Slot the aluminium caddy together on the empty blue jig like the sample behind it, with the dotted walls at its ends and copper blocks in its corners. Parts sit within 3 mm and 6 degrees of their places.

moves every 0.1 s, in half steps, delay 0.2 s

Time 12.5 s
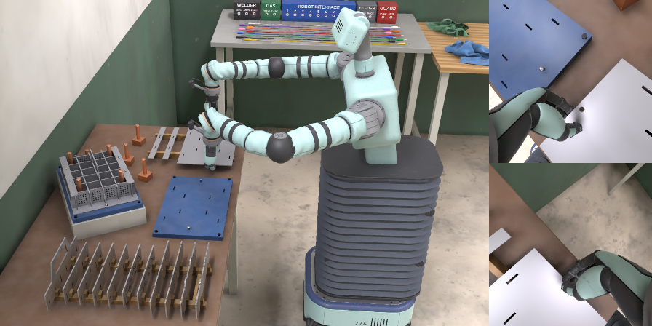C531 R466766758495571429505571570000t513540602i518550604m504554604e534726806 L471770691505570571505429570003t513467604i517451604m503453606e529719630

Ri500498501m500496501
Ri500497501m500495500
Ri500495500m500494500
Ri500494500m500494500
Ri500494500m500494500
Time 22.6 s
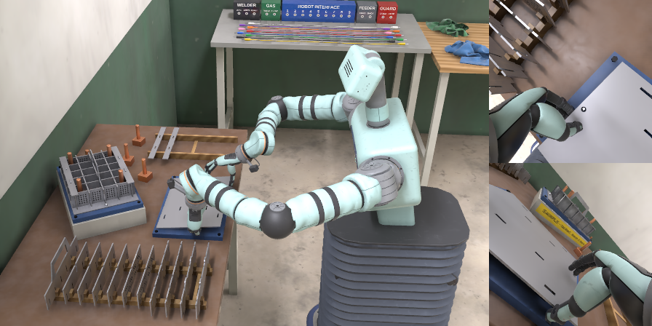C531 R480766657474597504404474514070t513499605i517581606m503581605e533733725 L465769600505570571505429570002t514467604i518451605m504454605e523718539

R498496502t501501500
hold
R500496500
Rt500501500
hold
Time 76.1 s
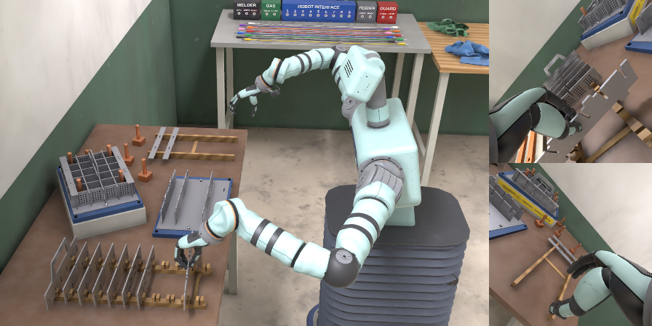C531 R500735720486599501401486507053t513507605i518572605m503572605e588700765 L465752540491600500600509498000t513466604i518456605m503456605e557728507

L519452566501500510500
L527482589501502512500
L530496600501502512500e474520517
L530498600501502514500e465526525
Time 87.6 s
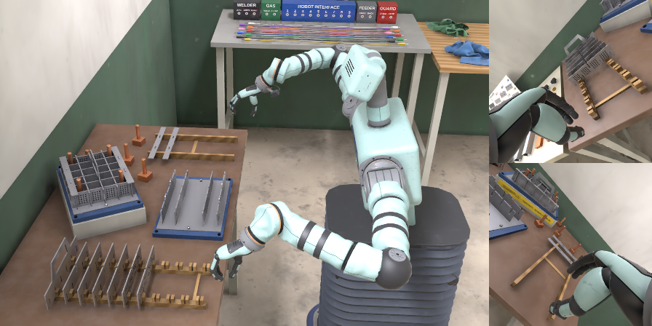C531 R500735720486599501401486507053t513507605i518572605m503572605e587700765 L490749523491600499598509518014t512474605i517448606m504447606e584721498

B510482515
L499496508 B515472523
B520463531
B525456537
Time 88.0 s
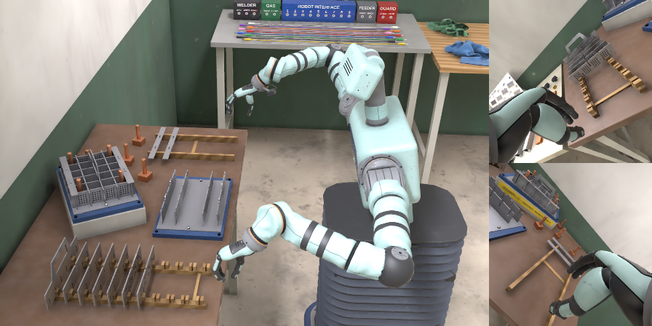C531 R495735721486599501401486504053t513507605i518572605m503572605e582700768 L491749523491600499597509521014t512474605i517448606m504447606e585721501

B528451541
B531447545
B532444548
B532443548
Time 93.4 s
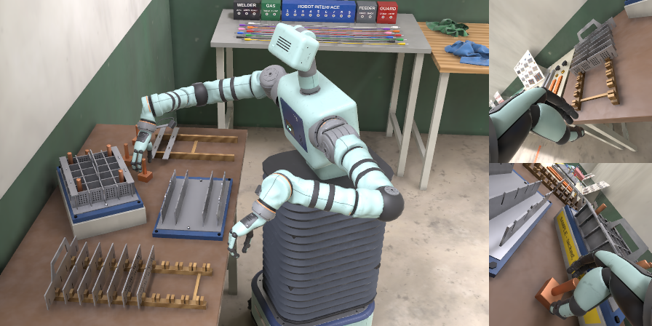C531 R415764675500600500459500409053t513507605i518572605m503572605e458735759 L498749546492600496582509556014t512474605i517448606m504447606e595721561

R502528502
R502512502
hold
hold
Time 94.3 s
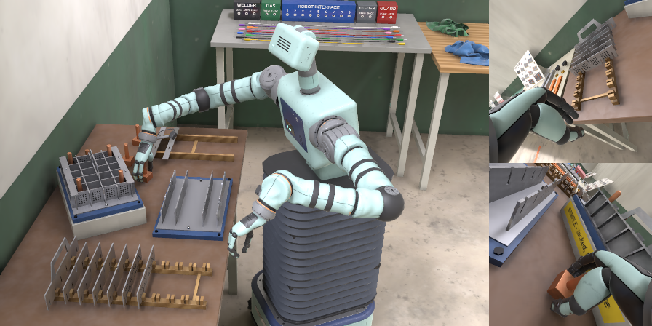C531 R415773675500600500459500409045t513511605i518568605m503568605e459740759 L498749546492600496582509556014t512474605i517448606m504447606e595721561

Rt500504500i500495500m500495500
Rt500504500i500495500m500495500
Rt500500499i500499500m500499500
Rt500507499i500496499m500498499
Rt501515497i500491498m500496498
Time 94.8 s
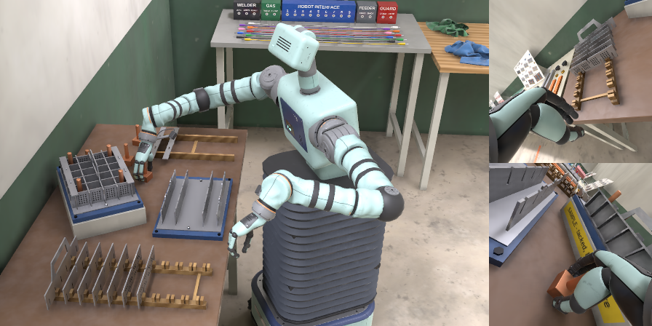C531 R415773674500600500459500409035t513514605i518562606m503562606e459740759 L498749546492600496582509556014t512474605i517448606m504447606e595721561

Rt501521495i500487497m500493498
hold
Rt501520495i499486497m500492498
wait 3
R504478502
R508454503
R510424501
R514402499
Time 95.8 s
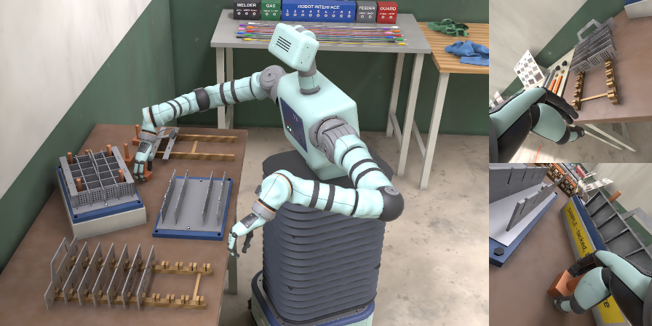C531 R415772675500600500459500409032t513516604i517561605m503561605e459740759 L498749546492600496582509556014t512474605i517448606m504447606e595721561

R528400487500498498500
R541414470498494498500
R554444449498492496500
R565474432498490496500
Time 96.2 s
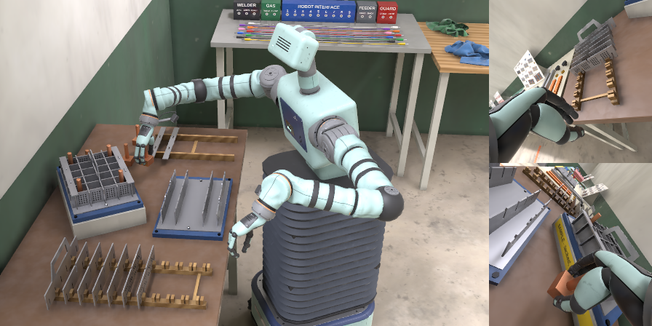C531 R419754673500600500459500409032t513516604i517561605m503561605e457730759 L498749546492600496582509556014t512474605i517448606m504447606e595721561

R572488425498488496500e494504439
R572492425498486496500
R572494425498486496500
R572494425498488496500
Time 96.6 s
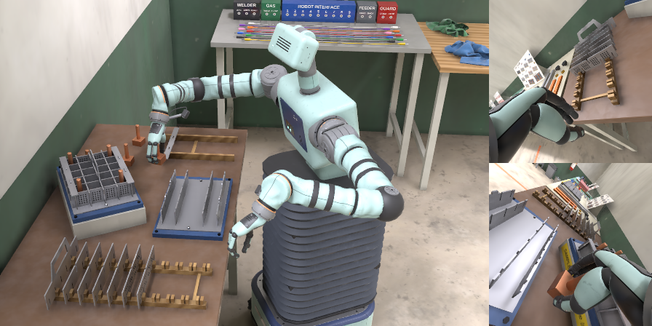C531 R432747659503600499466500406032t512516604i517561605m503561605e455726749 L498749546492600496582509556014t512474605i517448606m504447606e595721561

R572494427498488496500
R572494427496488496500
R572494425496488496500
R572494425498488496500
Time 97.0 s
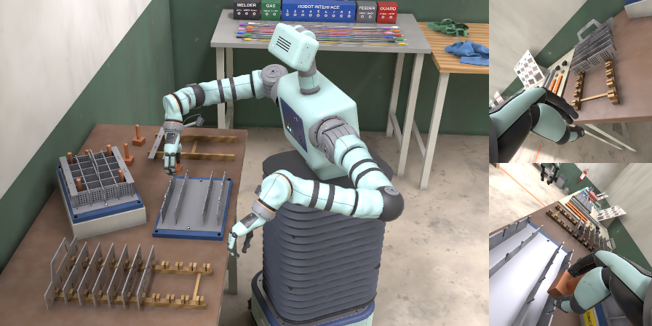C531 R448747642506600500476501403032t512516604i517561605m503561605e455726735 L498749546492600496582509556014t512474605i517448606m504447606e595721561

R572492427498488496500
R570494427496488496500
R568500431496488498500
R561506438496490498500
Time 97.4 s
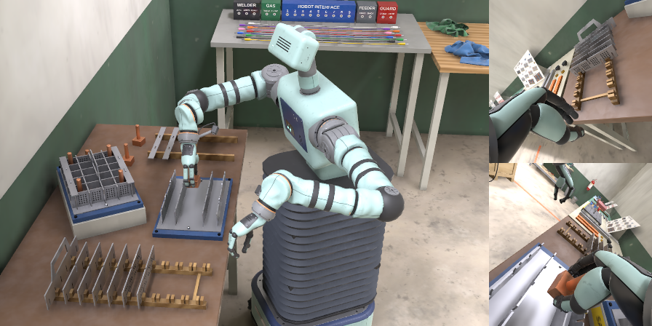C531 R463747625510600500485501401032t512516604i517561605m503561605e459724718 L498749546492600496582509556014t512474605i517448606m504447606e595721561

R540516462498492498500
R518524484
R506516499
hold
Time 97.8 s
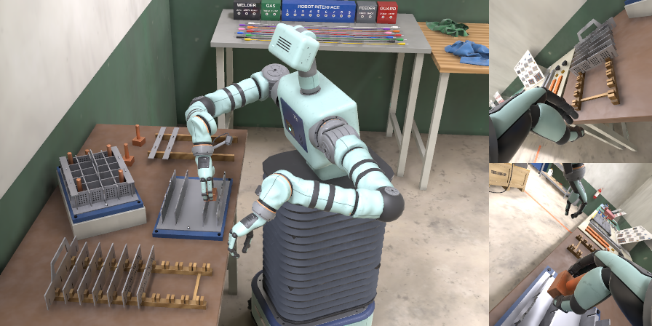C531 R476749611512599500493501400032t512516604i517561605m503561605e465725706 L498749545492600496582509556014t512474605i517448606m504447606e594721561

R500494504498500500500
hold
hold
hold
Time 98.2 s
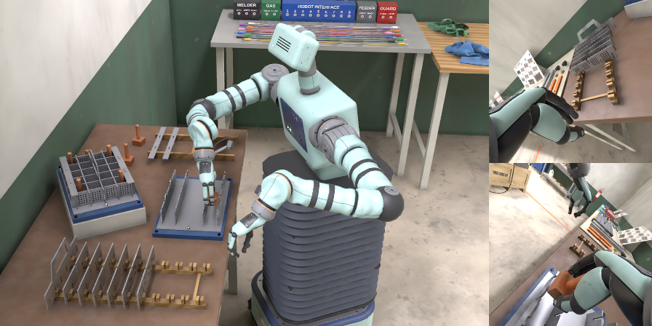C531 R476752611512599499493500400032t512516604i517561605m503561605e465727705 L498749546492600496582509556014t512474605i517448606m504447606e594721561

R499502506500502500500
R499510508
R499508506
R500504504500500502500
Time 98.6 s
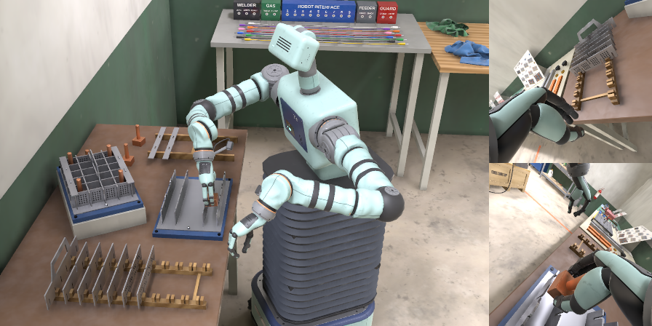C531 R476753611512599499492500400032t512516604i517561605m503561605e465727706 L498749546492600496582509556014t512474605i517448606m504447606e595721561

R502502502
R500500502
R498498504
R498498504
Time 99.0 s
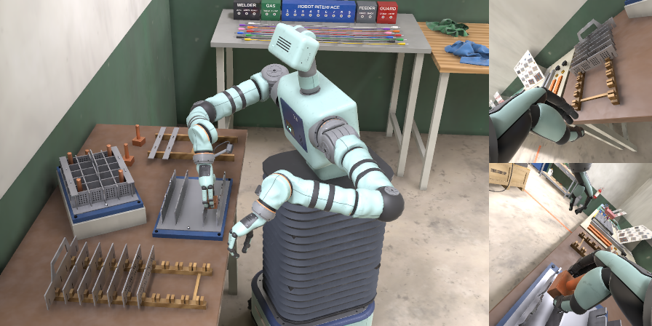C531 R476755611512599499492500400032t512516604i517561605m503561605e465729706 L498749546492600496582509556014t512474605i517448606m504447606e595721561

R502500504501500506500
R506502503501500514500
R508506503500500516500
R508508503501500514500
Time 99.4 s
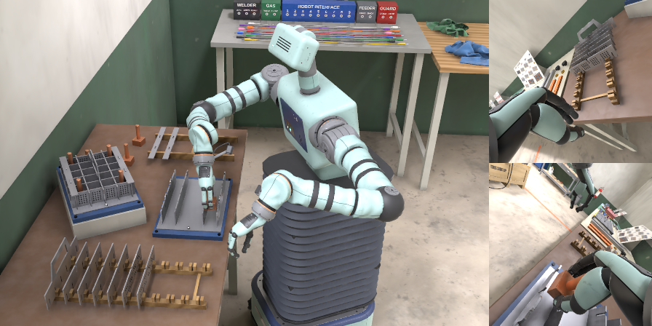C531 R475757611508600499492500400032t512516604i517561605m503561605e465729706 L498749546492600496582509556014t512474605i517448606m504447606e594721561

R506504503501500508500
hold
hold
hold
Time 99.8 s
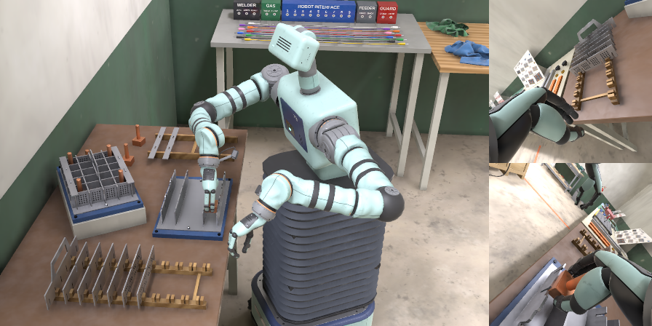C531 R476759611500600500492500400032t512516604i517561605m503561605e466729706 L498749546492600496582509556014t512474605i517448606m504447606e594721561

R502506504
R502518502
R502526502
R502526502
R502522502
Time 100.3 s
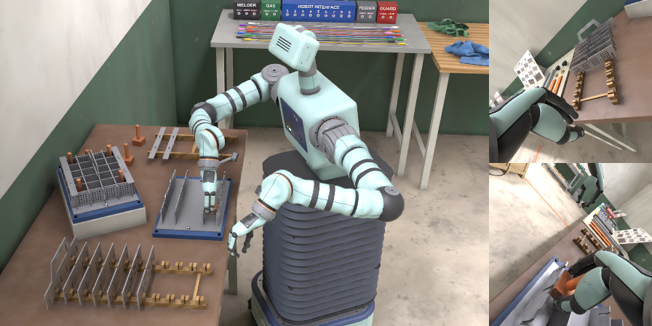C531 R476761611500600500492500400032t512516604i517561605m503561605e466731706 L498749546492600496582509556014t512474605i517448606m504447606e594721561

R504518504500500502500
hold
R502498502t502515497i500490498m500495499
Rt501505499i500497499m500498499
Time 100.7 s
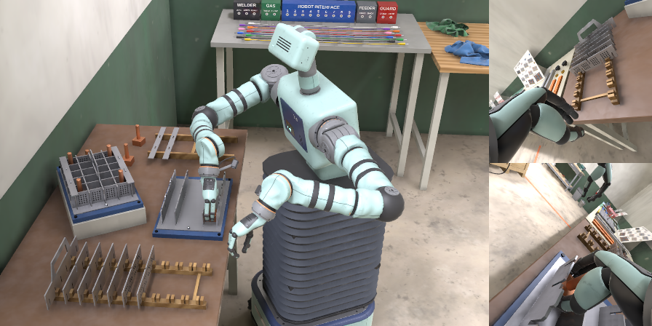C531 R476768611500600500492500400032t512516604i517561605m503561605e467735707 L498749546492600496582509556014t512474605i517448606m504447606e594721561

Rt500499500i500501500m500501500
Rt499499500i500501500m500501500
Rt499499500i500502500m500502500
Rt500498500i500502500m500503500
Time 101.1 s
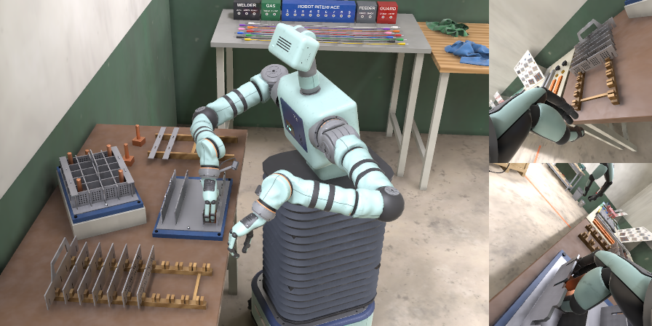C531 R476768611499600500492500400035t513515604i517562605m503562605e467735706 L498749546492600496582509556014t512474605i517448606m504447606e594721561

Rt500495500i500506500m500505500
Rm500505500
Rt500497500
hold
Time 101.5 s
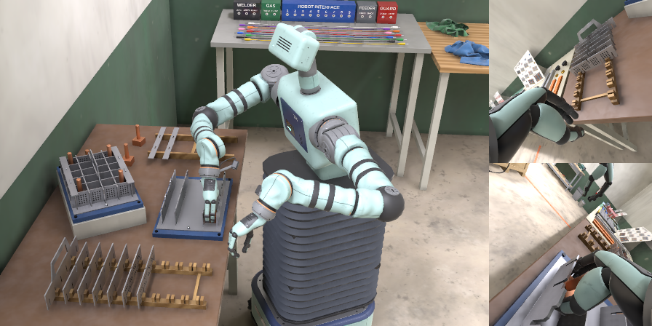C531 R476768611499600500492500400041t512512604i517565605m503566605e467735706 L498749546492600496582509556014t512474605i517448606m504447606e594721561

hold
hold
R502476504
R502452504
R502434502
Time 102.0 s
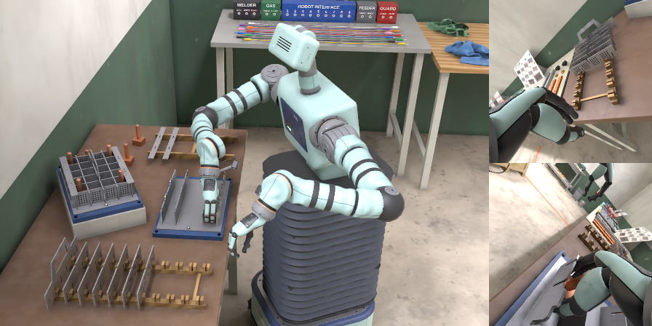C531 R476768611499600500492500400047t512509604i517569605m503569605e467735706 L498749546492600496582509556014t512474605i517448606m504447606e594721561

R500420504
R495410514
R485412529500502500500t500498500i500502500m501502500
R470442557500504500500t500497500i500503500m501503500e476482542
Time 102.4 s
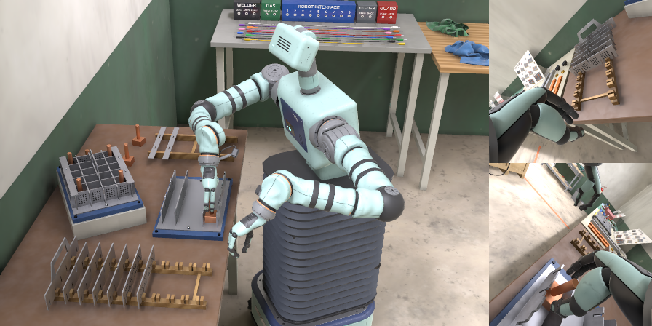C531 R476755611499600500492500400047t512509604i517569605m503569605e465727706 L498749546492600496582509556014t512474605i517448606m504447606e594721561

R453478584500504498500m500503500
R446496595500506498500
R446500597500506500500
R446500597500506500500
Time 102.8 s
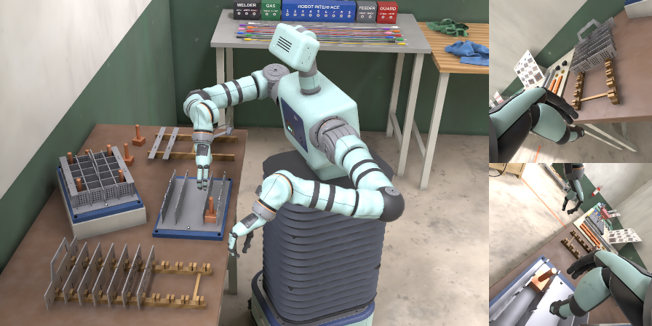C531 R469743622499600500490500400052t512507604i517571605m504571605e460722715 L498749546492600496582509556014t512474605i517448606m504447606e594721561

R448502597502506500500
R446502595502506498500
R446500595502506498500
R446500597502506500500
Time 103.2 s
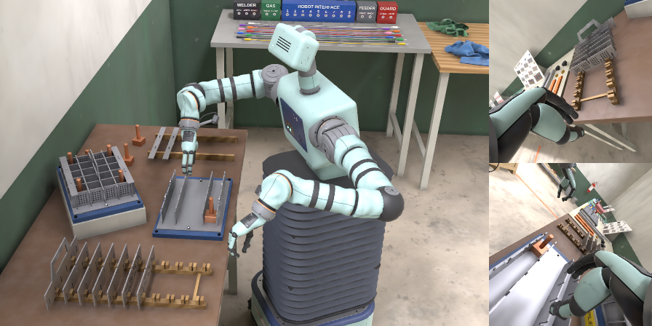C531 R457743643499600499485499401053t512507604i517572605m503572605e455724736 L498749546492600496582509556014t512474605i517448606m504447606e595721561

R446502597502506500500e510512581
R446502597502506498500e514512576
R446502597502506498500
R446502595500506500500
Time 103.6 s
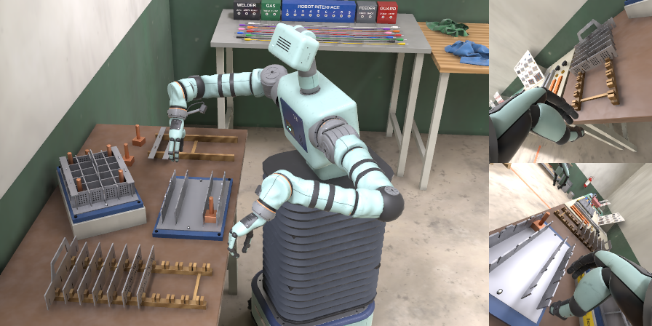C531 R445743663499600499481499402053t512507604i517572605m503572605e455726755 L498749546492600496582509556014t512474605i517448606m504447606e595721561

R444500595500506500500
R446500595502506500500
R446500595502506500500
R446500595500506500500
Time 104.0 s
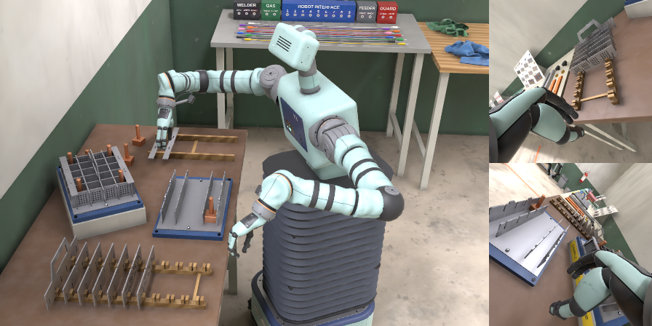C531 R433744684500600499476499403053t512507604i517572605m503572605e460726772 L498749546492600496582509556014t512474605i517448606m504447606e595721561

R448500595500506500500
R448500595502506500500
R446500595502506500500e516504524
R446500593502506500500e514502520
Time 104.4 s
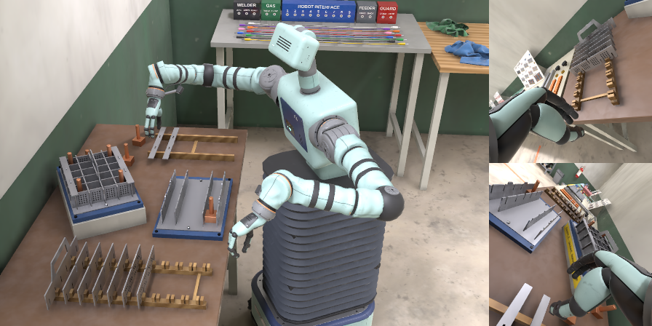C531 R421744705500600499472499404053t512507604i517572605m503572605e466725784 L498749546492600496582509556014t512474605i517448606m504447606e595721561

R448502591500506500500e509496515
R449508587500506500500e505500507
R452518575502506500500
R465528547
